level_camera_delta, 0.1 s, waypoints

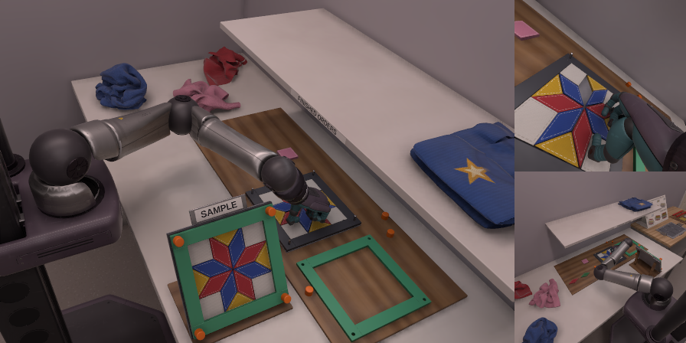R 179 833 819, -2 100 2, 89 1 45, 23, tips 17 21 107, 17 72 108, 6 44 69, -9 41 60, -22 40 55. Base. Camera 851, 4 64 77, 100 -7 0

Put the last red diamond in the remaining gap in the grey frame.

R498485502500500500501t500499501i500499500m500500503r500500502l500500502 B500500500
